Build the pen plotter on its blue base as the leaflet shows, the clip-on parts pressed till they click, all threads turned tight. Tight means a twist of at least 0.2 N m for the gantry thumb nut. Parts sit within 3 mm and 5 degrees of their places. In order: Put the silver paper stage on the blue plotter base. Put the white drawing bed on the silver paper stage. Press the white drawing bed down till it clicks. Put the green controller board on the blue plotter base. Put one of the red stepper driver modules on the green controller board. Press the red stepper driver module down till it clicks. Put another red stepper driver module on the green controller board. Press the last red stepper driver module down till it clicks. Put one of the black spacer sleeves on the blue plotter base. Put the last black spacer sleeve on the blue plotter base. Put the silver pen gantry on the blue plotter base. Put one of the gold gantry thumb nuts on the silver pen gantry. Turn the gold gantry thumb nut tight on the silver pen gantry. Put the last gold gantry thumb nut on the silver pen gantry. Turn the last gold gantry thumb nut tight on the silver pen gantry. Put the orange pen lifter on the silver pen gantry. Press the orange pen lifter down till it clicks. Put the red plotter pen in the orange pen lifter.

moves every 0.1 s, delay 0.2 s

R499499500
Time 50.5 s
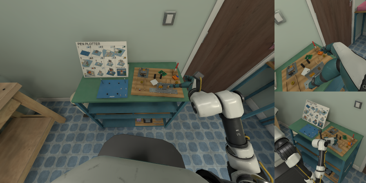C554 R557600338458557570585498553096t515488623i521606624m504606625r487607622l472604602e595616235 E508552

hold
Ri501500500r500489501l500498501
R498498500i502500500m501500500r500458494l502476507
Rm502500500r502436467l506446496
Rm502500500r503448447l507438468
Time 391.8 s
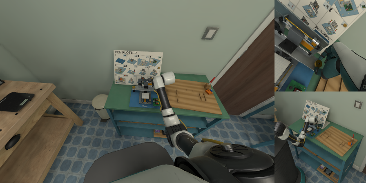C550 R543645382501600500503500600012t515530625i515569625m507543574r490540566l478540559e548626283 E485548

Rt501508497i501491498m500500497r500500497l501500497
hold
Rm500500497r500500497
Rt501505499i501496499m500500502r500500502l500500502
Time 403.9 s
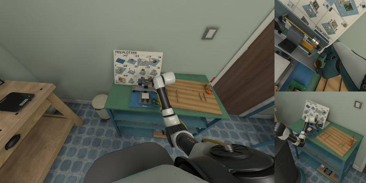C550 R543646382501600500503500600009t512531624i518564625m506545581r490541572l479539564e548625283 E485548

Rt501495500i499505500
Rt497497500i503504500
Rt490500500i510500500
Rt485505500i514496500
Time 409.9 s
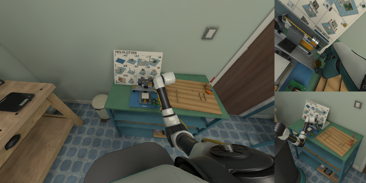C550 R543646382501600500503500600010t514530624i516565625m506545580r490541572l479539564e548626283 E485548

Rt491500500i508501500
Rt485504500i513497500
Rt485508500i514493500
Rt491508499i508492499
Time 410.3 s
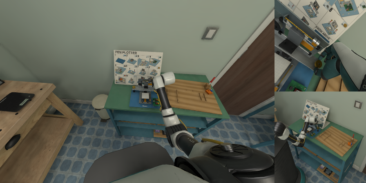C550 R543646382501600500503500600016t513527625i518569625m506546581r490541572l479539564e548626283 E485548

Rt500510499i501491499
Rt507510499i496490498
Rt508510499i494490498
Rt509506499i495494498
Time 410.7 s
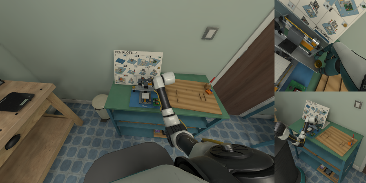C550 R543646382501600500503500600003t500535624i530561624m506545581r490541572l479539564e548626283 E485548

Rt509505499i495494498
Rt510505499i495494497
Rt510505498i494494497
Rt511506498i494494497
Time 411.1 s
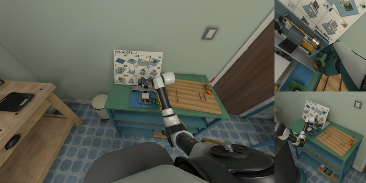C550 R543646382501600500503500600002t503536624i527560625m506545581r490541572l479539564e548626283 E485548

Rt511507497i494494497
Rt511508497i494493497
Ri495492498
Rt508510497
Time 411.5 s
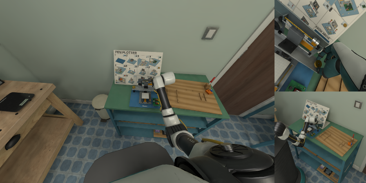C550 R543646382501600500503500600008t509532624i521564625m506545581r490541572l479539564e548625283 E485548

Rt503498500i498503500
Rt502496500i499505500
Rt500496500i500505500
Rt494498500i506503500
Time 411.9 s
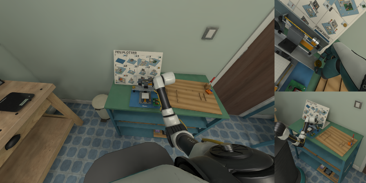C550 R543646382501600500503500600010t516531624i515565625m506545580r490541572l479539564e548626283 E485548

Rt487502500i512499500
Rt484506500i515495500
Rt488508500i511493500
Rt497509499i504492499
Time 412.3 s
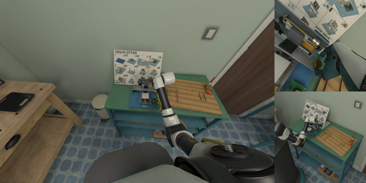C550 R543646382501600500503500600015t510527624i521569625m506545581r490541572l479539564e548626283 E485548

Rt505510499i497490498
Rt509511499i494489498
Rt509506500i495493499
hold
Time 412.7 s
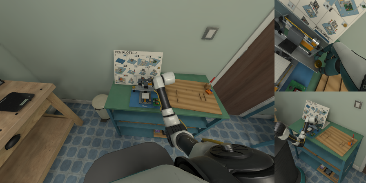C550 R543646382501600500503500600001t501537624i530560624m506545581r490541572l479539564e548626283 E485548

Rt508505499i495495498
Rt509505498i494495497
Rt511505498i494495497
Rt512506497i494495497
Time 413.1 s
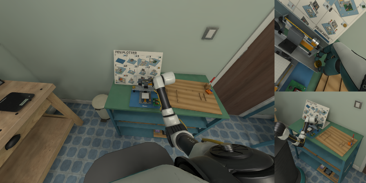C550 R543645382501600500503500600001t503536624i527559625m506545581r490541572l479539564e548625283 E485548

Rt512508497i494494497
Rt511509497i494493497
Rt509510497i496492498
R499498499t504500500i497502501
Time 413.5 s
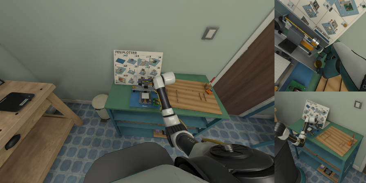C550 R543646382501600500503500600008t510532624i520563625m506545581r490541572l479539564e548625283 E485548

Rt503497500i499505501
Rt501496500i499505500
Rt497497500i503504500
Rt490500500i510501500
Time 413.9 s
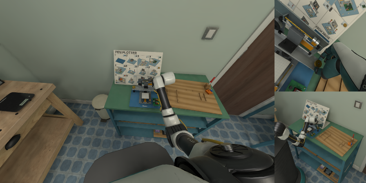C550 R543646382501600500503500600012t516529624i515566625m506545580r490541572l479539564e548626283 E485548

Rt485505500i515496500
Rt485508500i513493500
Rt493509499i507492499
Rt502510499i499491498
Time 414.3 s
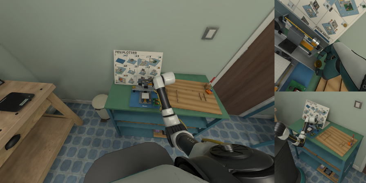C550 R543646382501600500503500600014t507528625i524569626m506545581r490541572l479539564e548626283 E485548

Rt508511499i495489498
Rt509506500i494492498
hold
Rt508505499i495494498
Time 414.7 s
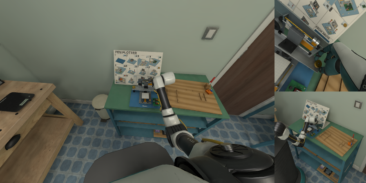C550 R543646382501600500503500600000t501537624i529559624m506545581r490541572l479539564e548626283 E485548

Rt509505498i495495497
Rt511505498i494495497
Rt512506497i494495497
Rt512507498i494494498
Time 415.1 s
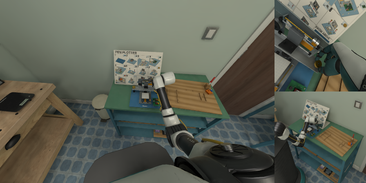C550 R543646382501600500503500600003t503535624i526560625m506545581r490541572l479539564e548626283 E485548

Rt511509498i494493498
Rt510510497
Rt506500500i497501500
Rt504498500i498503500
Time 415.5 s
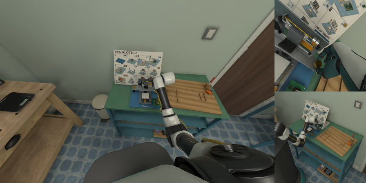C550 R543646382501600500503500600009t511531624i518564625m506545581r490541572l479539564e548626283 E485548

Rt503496500i499505500
Rt500497500i500504500
Rt493499500i507502500
Rt486503500i512498500
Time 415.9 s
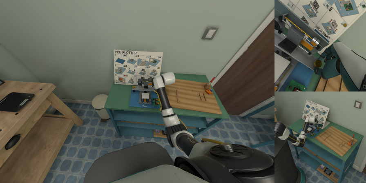C550 R543646382501600500503500600013t516528625i515567625m506546581r490541572l479539564e548626283 E485548

Rt485507500i515494500
Rt490508499i510492499
Rt498509499i502491499
Rt505510499i496490498
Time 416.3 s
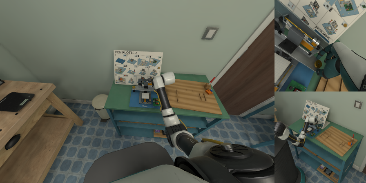C550 R543646382501600500503500600012t504529625i527567625m506545581r490541572l479539564e548626283 E485548

Rt508511499i494490498
Rt509506500i496493499
Ri496494498
Rt510505499i495494498
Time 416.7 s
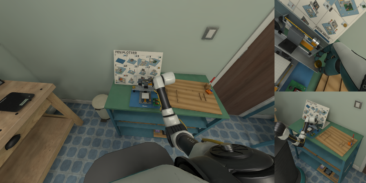C550 R543646382501600500503500600001t501537624i529559625m506545581r490541572l479539564e548626283 E485548

Rt510505498i493494497
Rt511506498i493494497
Rt511507497i493493497
Rt511508497i494493497
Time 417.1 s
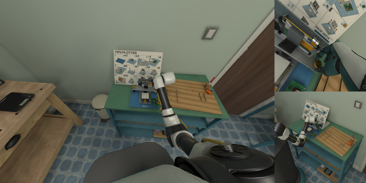C550 R543646382501600500503500600004t505535625i526562626m506545581r490541572l479539564e548625283 E485548

Rt510509497i495492497
Rt508510497
Rt503499500i498502500
Rt502496499i499505500
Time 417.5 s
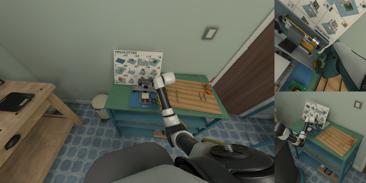C550 R543646382501600500503500600009t513531624i517564625m506545581r490541572l479539564e548626283 E485548

Rt501496500i500505500
R499498499t495497500i504504500
Rt488501500i511500500
Rt484506500i515495500
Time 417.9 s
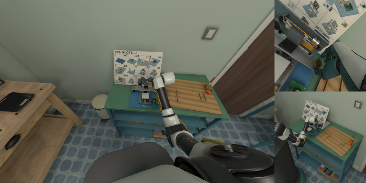C550 R543646382501600500503500600014t517528624i515568625m506546581r490541572l479539564e548626283 E485548

Rt487508500i513493500
Rt495509500i505492500
Rt503510499i498491498
Rt508511499i494489498
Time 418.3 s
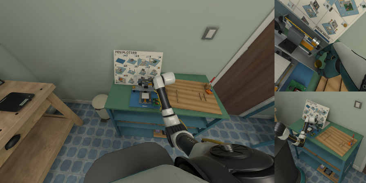C550 R543646382501600500503500600010t501531624i530565625m506545581r490541572l479539564e548626283 E485548

Rt509506499i495493498
Ri495494499
Rt508504499i495495498
Rt510505499i495495498
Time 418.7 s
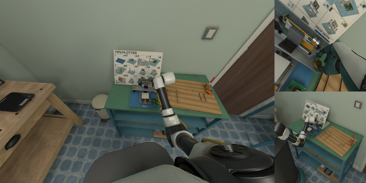C550 R543646382501600500503500600000t502538624i528559625m506545581r490541572l479539564e548626283 E485548

Rt510505498i494495497
Rt511506498i494495497
Rt512507497i494494497
Ri495493497
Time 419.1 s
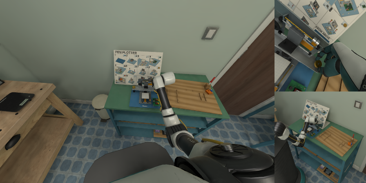C550 R543646382501600500503500600005t505534624i524562625m506545581r490541572l479539564e548626283 E485548

Rt509510497i496492498
Rt505500500i497501500
Rt503497500i498504501
Rt502496500i499505500
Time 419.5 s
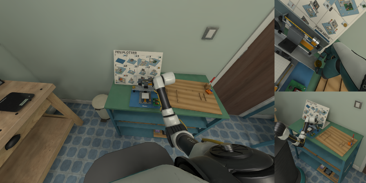C550 R543646382501600500503500600009t513531624i517564625m506545580r490541572l479539564e548626283 E485548

Rt498497500i502504500
Rt491499500i508502500
Rt485504500i513497500
Rt485507500i514493500
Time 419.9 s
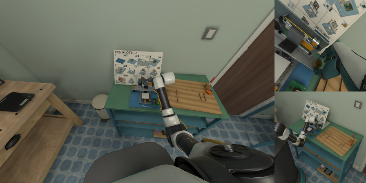C550 R543646382501600500503500600015t516527624i515569625m506546581r490541572l479539564e548626283 E485548

Rt491509499i508492499
Rt500510499i501491499
Rt506511499i495490498
Rt508510499i494490498
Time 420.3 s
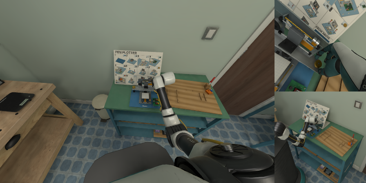C550 R543646382501600500503500600007t500532625i531563625m506545581r490541572l479539564e548626283 E485548

Rt509506500i496494498
Rt509505499i496494498
Rt510505499i495495498
Rt511505498i494495497
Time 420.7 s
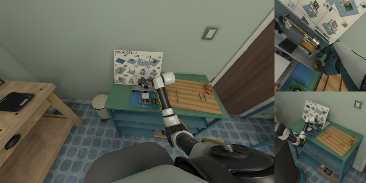C550 R543646382501600500503500600000t502537624i528559625m506545581r490541572l479539564e548626283 E485548

Rt511506498i493495497
Rt512507497i494494497
Rt512508497i494493497
Ri496492498
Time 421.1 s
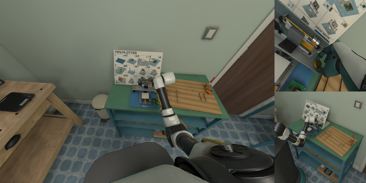C550 R543646382501600500503500600006t506533624i523563625m506545581r490541572l479539564e548626283 E485548

Rt509510497
Rt504498500i498503500
R498498499t503496500i499505500
Rt501496500
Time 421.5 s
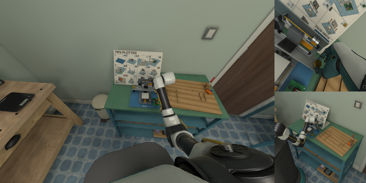C550 R543646382501600500503500600010t514531624i516565625m506545580r490541572l479539564e548626283 E485548

Rt494498500i505503500
Rt487502500i511499500
Rt484506500i515494500
Rt488508500i511492500
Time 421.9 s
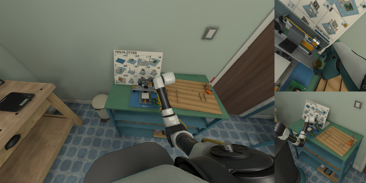C550 R543646382501600500503500600016t515527624i516569625m506546581r490541572l479539564e548626283 E485548

Rt497509499i504492499
Rt505511499i497491498
Rt508511499i494490498
Rt509506500i495493499
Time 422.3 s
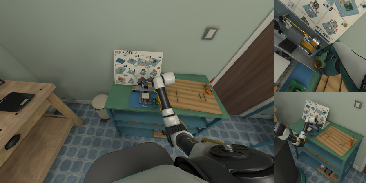C550 R543646382501600500503500600005t499534624i531562625m506545581r490541572l479539564e548626283 E485548

hold
Rt509505499i495494497
Rt510505498i494494497
Rt511506498i494494497
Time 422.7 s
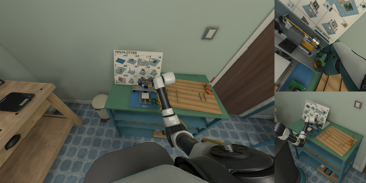C550 R543646382501600500503500600002t503536625i528561626m506545581r490541572l479539564e548626283 E485548

Rt511507497i494493497
Rt511508497i494493497
Rt510509497i494492497
Rt509510497
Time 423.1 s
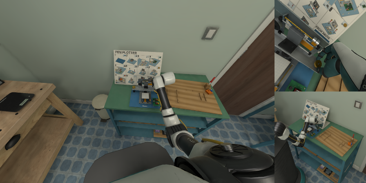C550 R543646382501600500503500600007t508533625i522563625m506545581r490541572l479539564e548626283 E485548

Rt504499500i498502500
Rt502496499i499505500
Rt501496499i499505500
Rt497497500i503504500
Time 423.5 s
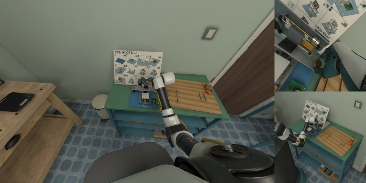C550 R543646382501600500503500600010t516531625i515565625m506545580r490541572l479539564e548626283 E485548

Rt489500500i509500500
Rt484505500i514496500
Rt485508500i513493500
Rt493509500i507492500
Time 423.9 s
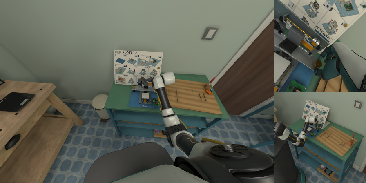C550 R543646382501600500503500600016t513527624i518569625m506546581r490541572l479539564e548626283 E485548

Rt502510500i500491499
Rt508511499i495490498
Rt510507500i495492498
hold
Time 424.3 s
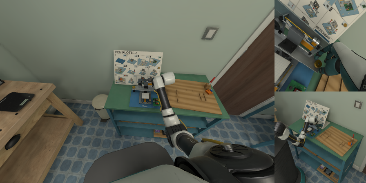C550 R543646382501600500503500600002t500536624i530561625m506545581r490541572l479539564e548626283 E485548

Rt509504499i496495498
Rt509504498i494495497
Rt510504498i493495497
Rt511506498i493495498
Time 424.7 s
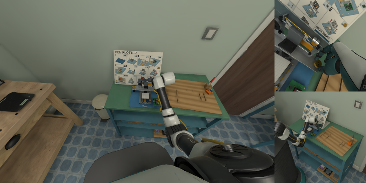C550 R543646382501600500503500600000t503537625i528559625m506545581r490541572l479539564e548626283 E485548

Rt511507498i494494498
Rt511509497i495493498
Rt510510497i496492498
Rt506500500i497501500
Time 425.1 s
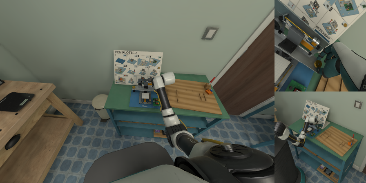C550 R543646382501600500503500600008t509532625i520563625m506545581r490541572l479539564e548626283 E485548

Rt504498500i498503500
Rt502496500i499505500
Rt499497499i501504499
Rt493499499i507502499
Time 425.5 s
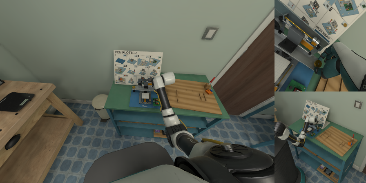C550 R543646382501600500503500600011t516530625i515566625m506545581r490541572l479539564e548626283 E485548

Rt486503500i512498500
Rt484507500i514494500
Rt489508500i509493500
Rt498509499i502492499
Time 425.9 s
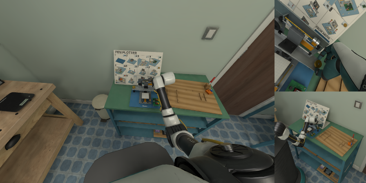C550 R543646382501600500503500600015t510528624i522569625m506545581r490541572l479539564e548626283 E485548

Rt506510499i497490498
Rt509510499i495490498
Rt509506500i496494499
Ri495494498
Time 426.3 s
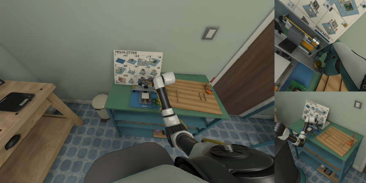C550 R543646382501600500503500600001t501537624i529560624m506545581r490541572l479539564e548626283 E485548

Rt509505499i495495498
R499499499t510505498i494495497
Rt511505498i493495498
Rt512507497i494494497
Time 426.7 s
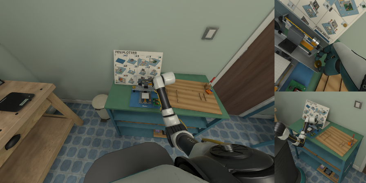C550 R543646382501600500503500600002t503536624i527560625m506545581r490541572l479539564e548626283 E485548

Rt512508497i494493497
Rt511510497i495492498
hold
Rt505499500i498502500
